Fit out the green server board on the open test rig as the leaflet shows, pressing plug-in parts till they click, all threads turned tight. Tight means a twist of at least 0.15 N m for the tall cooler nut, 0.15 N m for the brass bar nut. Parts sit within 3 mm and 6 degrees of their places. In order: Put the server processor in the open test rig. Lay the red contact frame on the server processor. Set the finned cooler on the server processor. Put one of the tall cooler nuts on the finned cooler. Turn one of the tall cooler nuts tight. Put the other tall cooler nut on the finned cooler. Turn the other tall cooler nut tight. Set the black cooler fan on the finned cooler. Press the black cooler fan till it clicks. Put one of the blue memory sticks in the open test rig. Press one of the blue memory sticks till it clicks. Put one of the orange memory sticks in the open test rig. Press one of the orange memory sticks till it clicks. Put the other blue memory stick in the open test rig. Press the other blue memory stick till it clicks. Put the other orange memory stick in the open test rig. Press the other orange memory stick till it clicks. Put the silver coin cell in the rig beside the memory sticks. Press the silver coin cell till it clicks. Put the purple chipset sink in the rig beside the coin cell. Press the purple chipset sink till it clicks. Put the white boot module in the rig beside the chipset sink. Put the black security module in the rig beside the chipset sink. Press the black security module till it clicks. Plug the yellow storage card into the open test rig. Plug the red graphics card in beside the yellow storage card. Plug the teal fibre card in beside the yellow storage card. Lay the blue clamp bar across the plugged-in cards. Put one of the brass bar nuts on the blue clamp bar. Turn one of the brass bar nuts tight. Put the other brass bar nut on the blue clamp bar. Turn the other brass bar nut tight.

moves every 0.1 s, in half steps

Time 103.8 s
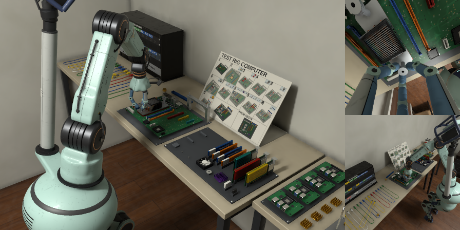C532 R465707610500600500453500412017t500484647i515509647m486508646e450593542

R500502500500574500500
R500502500500600500500
R500502500500606500500t501510496i488493494m508493496
R500502500500606500500t501510495i487493493m509492495
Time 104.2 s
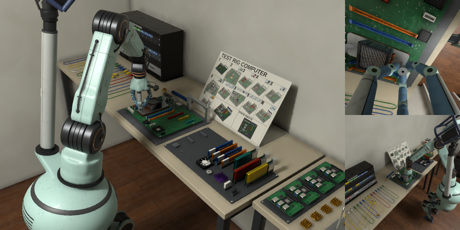C532 R465707610500600500406500465017t500484647i515508647m487508646e450593542

R500502500500606500500t501510495
R498502499498606499500t501510495
R498502499498608499500
R500502500500606500500
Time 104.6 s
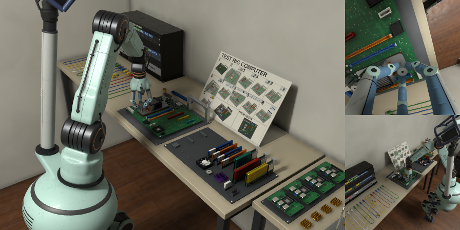C532 R465707610500600500405500533017t500484647i515507646m486508646e450593543

R500500500500606500500
R500502500500606500500
R497502501500606500500t501510495i488494494
R498502499500608500500
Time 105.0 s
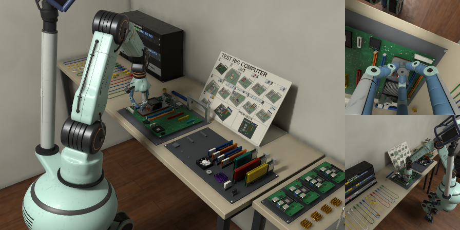C532 R465707610500600500457500590017t500484647i515507646m486507646e450593543

R500502500500606500500
R499500502500608500500
R497502501500604500500
R497502501500604500500
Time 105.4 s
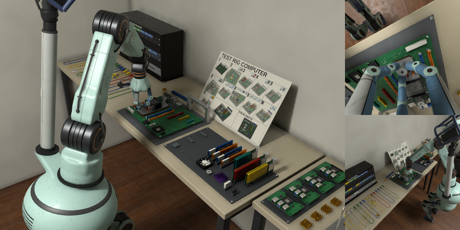C532 R465707610500600500543500590017t500484646i514508646m486507646e450593543

R499500502500608500500
R499502502500606500500
R499502502501604498500
R499500502501608498500t501510496i489495495m510492494
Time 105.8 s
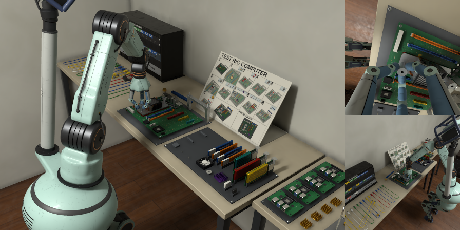C532 R465707610500600499594500533017t500484646i514508646m485508647e450593543

R499502502502608501500
R500502500502606501500
R500502500500606500500
R499502502500606500500
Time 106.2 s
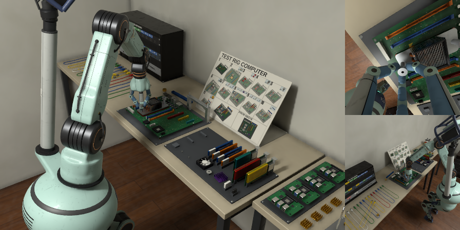C532 R465707610500600500590500456016t500484646i514508646m485507646e450593543

R499502502500606500500
R500502500500608500500
R500500500500608500500
R500500500500606500500
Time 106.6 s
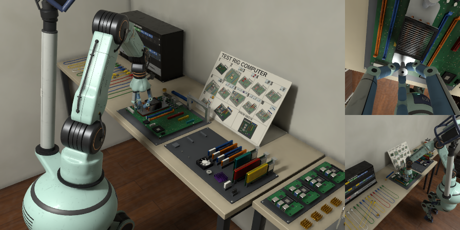C532 R465707610500600500541500409017t500484646i514509647m485507646e450593542

R500502500500590500500
R500502500500548500500
hold
hold
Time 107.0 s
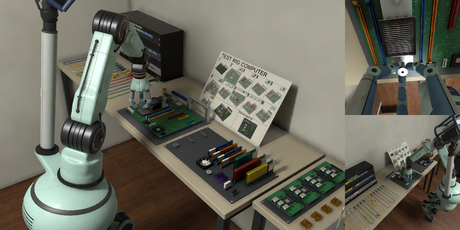C532 R465707610500600500500500400017t500484646i514509647m485507646e450593542

R500498500500500500500t501508496i491494495m510493495
R498496499500494500500t500504498i496497498m504497498
R498496499500456500500t500499500i500501500m499500500
R499496502500418500500t500498500i502502500m497501500
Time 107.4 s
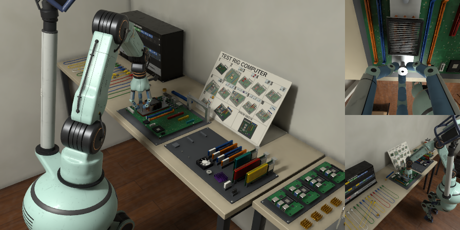C532 R465707610500600500522500402020t500483647i515510647m484507647e449592542

R499498502500400500500t500497500i503502500m497502500
R500500500500394500500
R500500500500394500500
R500500500500396500500t500499500i501500500
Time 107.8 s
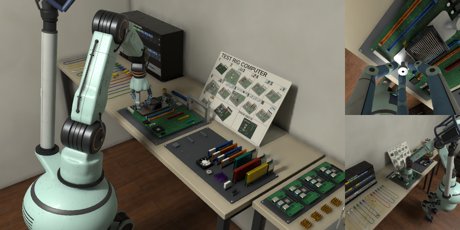C532 R465706610500600500584500445025t500480647i518511647m482509647e449592542

R500500500500394500500t500499500m500501500
R500500500500396500500i501499500
R500500500500394500500
R500500500500396500500
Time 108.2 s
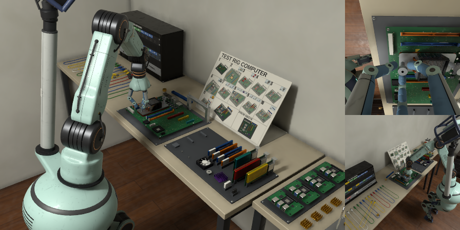C532 R465706610500600500599500511026t500479647i518510647m482510647e449592542

R500500500499394502500
R500500500499396502500
R502500501500396500500
R500500500500396500500
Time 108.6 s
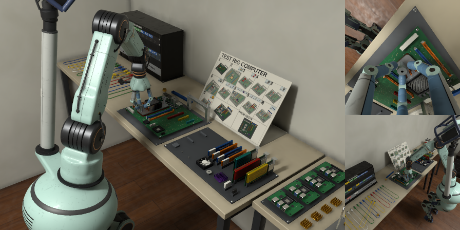C532 R465706610500600500563500578026t500479647i518510647m482510647e449592542

R500500500500396500500
R500500500500394500500
R500500500500396500500
R500500500500398500500
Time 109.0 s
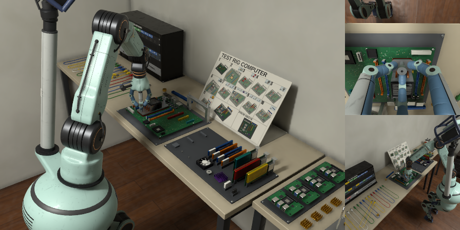C532 R465706610500600500480500598026t500479647i518510647m482510647e449592542

R500500500500394500500
R500500500500394500500
R500500500500398500500
R500500500500396500500
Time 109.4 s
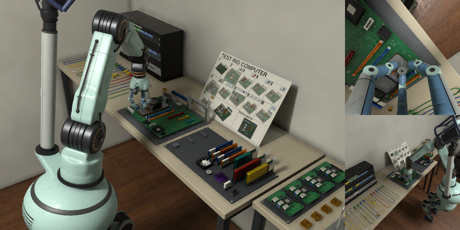C532 R465706610500600500423500564026t500479647i518510647m482510647e449592542

R500500500500394500500
R500500500500396500500
R500500500500394500500
R500500500500396500500
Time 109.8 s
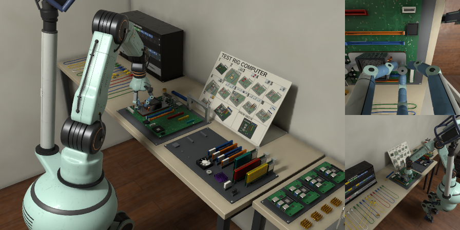C532 R465706610500600500400500491026t500479647i518510647m482510647e449592542

R500500500500394500500
R500500500500394500500
R500500500500396500500
R500500500500404500500
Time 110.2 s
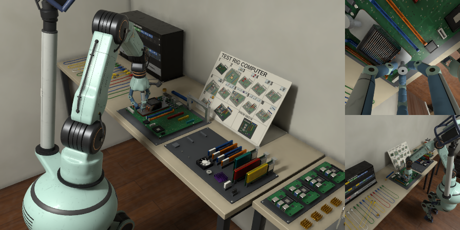C532 R465706610500600500443500418026t500479647i518510647m482510647e449593542

R500500500500440500500
R500500500500476500500
hold
hold
Rt500506500i495497500m504498500
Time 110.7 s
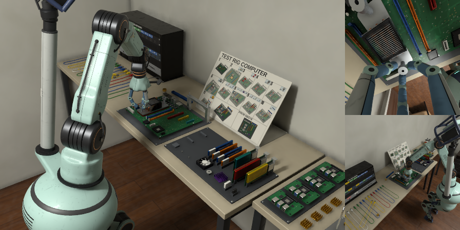C532 R465706610500600500460500409026t500479647i518510647m482510647e449593542

hold
R501500498t500506500i495497500m504498500
Rt500501499i499500499m505497500
Rt500504498i495498497m503498498
Rt500508497i491495496m507496496
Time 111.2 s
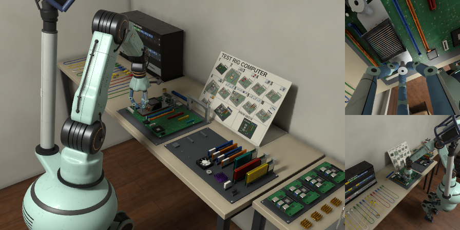C532 R465706610500600500459500409019t500483647i516509647m485508647e449592542

Rt500509496i490494495m508496495
Ri491495496
R500500500500508500500
R500500500500544500500i492494496
R500500500500582500500t500507497
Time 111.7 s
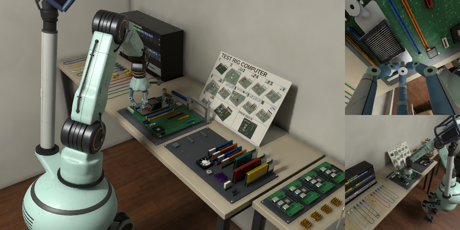C532 R465707610500600500447500415017t500484647i515508647m486508646e449593542

R500500500500600500500
R500500500500606500500t500508497i490495496m508494496
R500500500500606500500t500509496i489495495m509493495
R500500500500604500500t500510496i487494494
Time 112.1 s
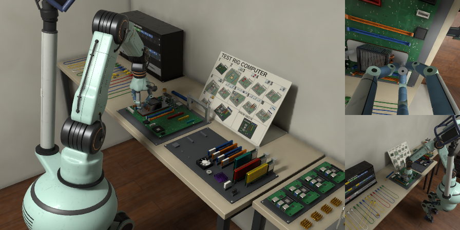C532 R465707610500600500403500476017t500484647i515508647m487508646e450593542

R500500500500604500500
R500500500500606500500
R500500500500606500500
R498500499500606500500
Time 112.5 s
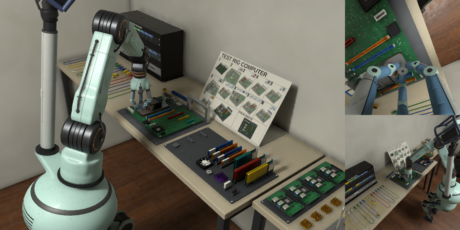C532 R465707610500600500414500550017t500484647i515508647m486508646e450593542

R498500499500606500500
R500500500500606500500
R500500500500604500500
R500500500500604500500
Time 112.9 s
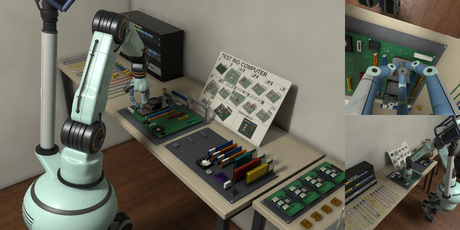C532 R465707610500600500465500594017t500484647i515508647m486508646e450592542

R500500500500606500500
R500500500500606500500
R499500502500606500500
R499500502500606500500
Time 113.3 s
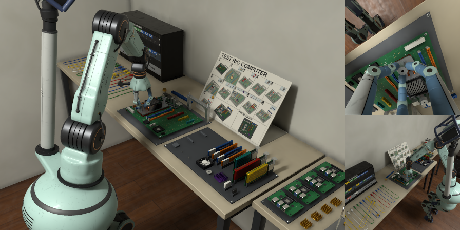C532 R465707610500600500550500587017t500484647i515508647m486508646e450593542

R500498500500606500500
R500500500500604500500
R500500500500606500500t500510495i489495494m510492494
R500498500501604498500
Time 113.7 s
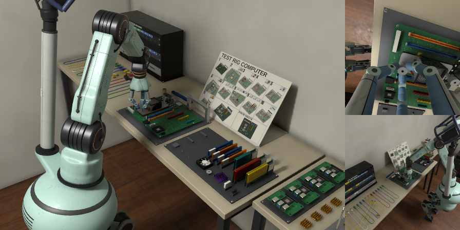C532 R465707610499600500597501526017t500484647i515508647m486508646e450593542

R499500502501604498500
R499500502500606500500
R500498500500604500500
R500498500500606500500
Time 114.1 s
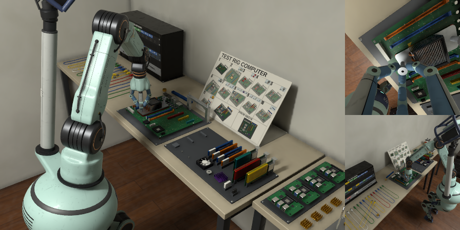C532 R465707610500600500587500451017t500484647i514508647m486508646e449593542

R500498500500606500500
R500500500500604500500
R500500500500606500500
R500498500500598500500
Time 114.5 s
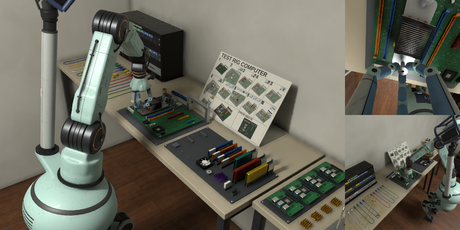C532 R465707610499600500527500404017t500484647i514509647m486508646e450593542

R500498500500562500500
R500498500500524500500
Rt500508496i491494495m509494495
Rt500507497i493495497m507495497
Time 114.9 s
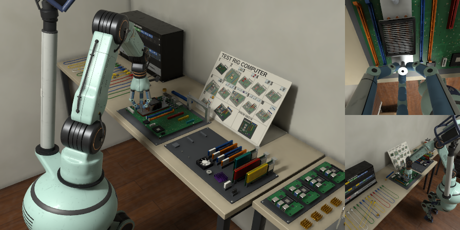C532 R465707610499600500500500400017t500484647i515508647m486508646e450593542

Rm507495496
hold
Ri492495496
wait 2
Rt500504498i496497498m504497498
R501496498t500501500i500500501m501500500
Rt500498500i502501500m498501500
Rt500496500i504502500m496502500
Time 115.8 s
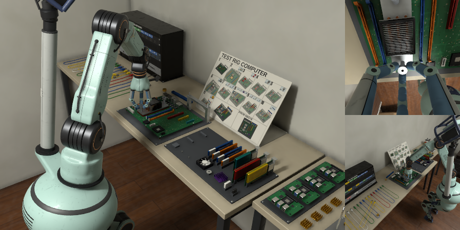C532 R465706610499600500500500400021t500482647i516509648m484509647e449592542

hold
Rm498501500
Ri501501500
hold
R500500500500476500500i499500500
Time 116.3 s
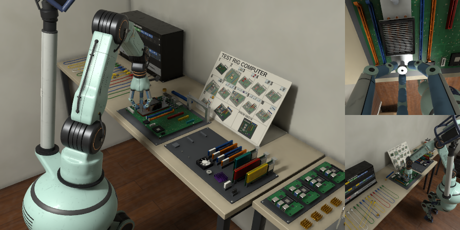C532 R465706610499600500500500400026t500479647i519511647m482510647e449592542

R500500500500436500500i499500499
R500500500500406500500
R500502500500396500500
R500500500500396500500
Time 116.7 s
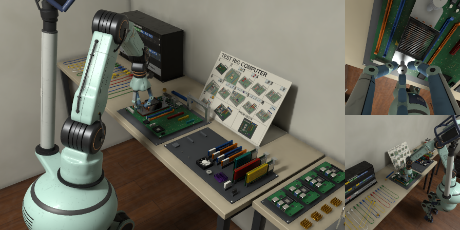C532 R465706610500600500557500418026t500479647i518511646m482510647e449592542

R500500500500396500500
R500500500500394500500
R500500500500396500500
R500500500500394500500
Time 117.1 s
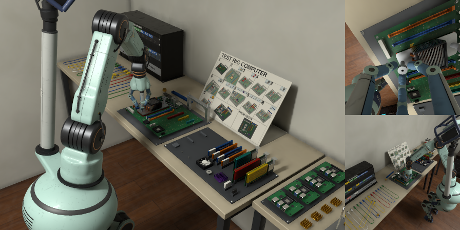C532 R465706610500600500598500482026t500479647i518511646m482510647e449592542

R500500500500396500500
R500500500500396500500
R500500500499396502500
R502500501499394502500
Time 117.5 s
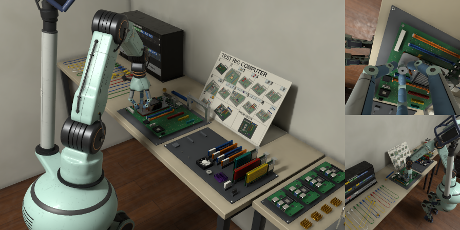C532 R465706610500600500583500556026t500479647i518511646m482510647e449592542

R502500501500396500500
R500500500500396500500
R498500499500394500500
R500500500500396500500
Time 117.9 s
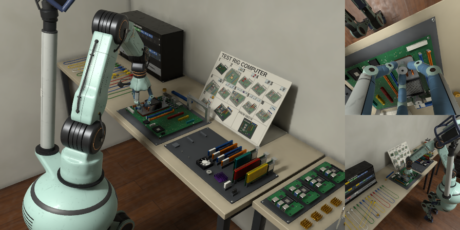C532 R465706610500600500529500596026t500479647i518511646m482510647e449592542

R500500500500396500500
R500500500500394500500
R500500500500394500500
R500500500500396500500
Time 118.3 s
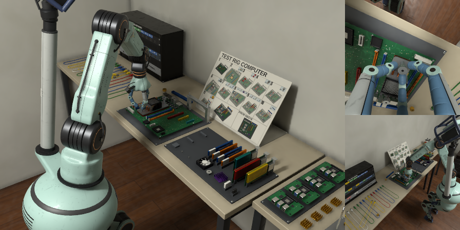C532 R465706610500600500453500588026t500479647i518511646m482510647e449592542

R500500500500396500500
R500500500500396500500
R500500500500394500500
R500500500500396500500
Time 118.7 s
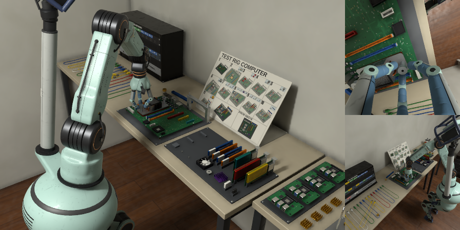C532 R465706610500600500404500529026t500479647i518511646m482510647e449592542

R500500500500396500500
R500500500500396500500
R500500500500396500500
R500500500500398500500
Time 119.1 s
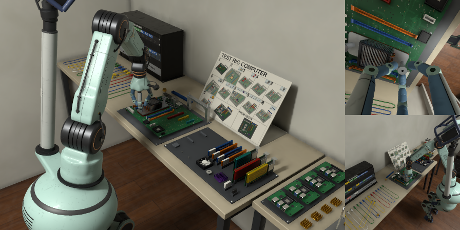C532 R465706610500600500412500453026t500479647i518511646m482510647e449592542

R500500500500396500500
R500500500500420500500
R500500500500458500500
hold
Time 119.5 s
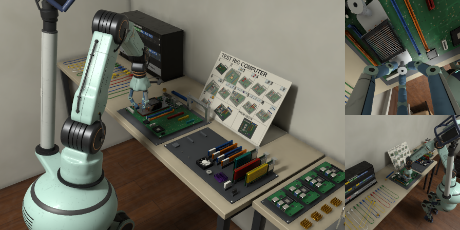C532 R465706610500600500459500409026t500479647i518511646m482510647e449592542

hold
hold
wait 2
R500502500
hold
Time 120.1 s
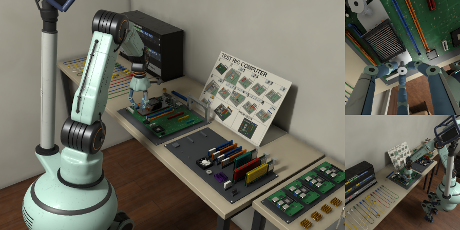C532 R465706610500600500459500409026t500479647i518511646m482510647e449592542

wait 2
Rt500506499i496498500m505498500
R499500502
Rt500506500i496498500m505498500
Rt500499500i499499500m500500499
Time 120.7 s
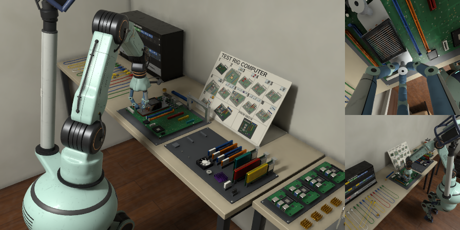C532 R465706610500600500459500409019t500483647i516510647m485509647e449592542

R498500499t500503498i496497498m505497497
Rt500507496i492495495m509494495
Rt500510495i489494494m511493494
Rt500509496
Ri490494495m510494495
hold
R500500500500524500500
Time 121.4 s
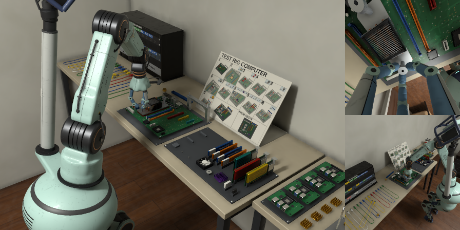C532 R465707610500600500459500409017t500484646i515509646m486508646e449592542

R500500500500566500500
R500500500500594500500
R500498500500602500500
R500498500500606500500
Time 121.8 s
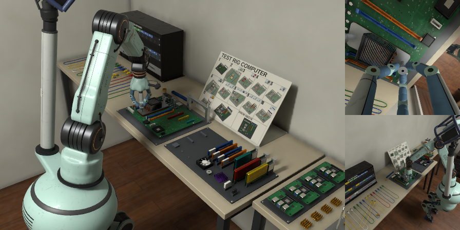C532 R465707610500600500415500448017t500484646i515507646m487509646e449592542

R500500500500606500500
R500500500500604500500i489496495m508493496
R500498500500604500500
R498498499498604499500
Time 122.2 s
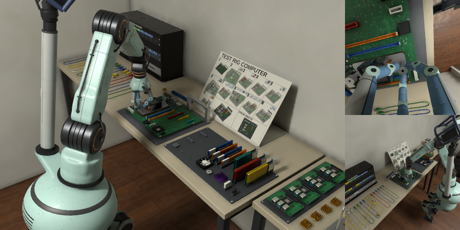C532 R465707610500600500401500514017t500484646i515508646m487509646e450592542

R498500499498606499500
R500500500500604500500
R500500500500604500500
R500500500500606500500
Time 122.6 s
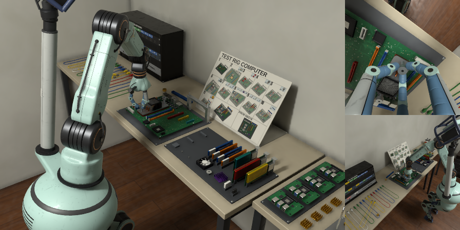C532 R465707610500600500447500585017t500484646i515508646m486508646e450593542

R497498501500606500500
R497498501500604500500
R500500500500604500500t500509496i490497495m508492495
R500500500500606500500
